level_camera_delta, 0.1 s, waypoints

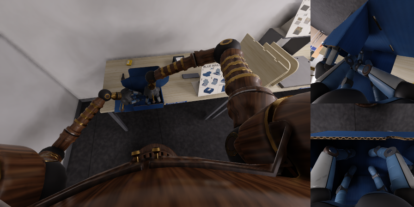R -27 790 490, -1 100 1, -80 -1 60, 62, tips 0 -40 179, 39 -1 179, 0 41 180, -40 0 179. L -135 744 484, 69 63 36, -62 77 -15, 0, tips 0 -27 161, 24 -6 188, -1 -36 190, -33 -5 189. Base. Camera 811, 0 87 49, 100 0 0

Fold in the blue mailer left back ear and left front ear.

R505516498499500499501t500496501i504501501m500496499r500497501 L483410494500497500500t500497498i508501501m500503499r500501500 B500501500
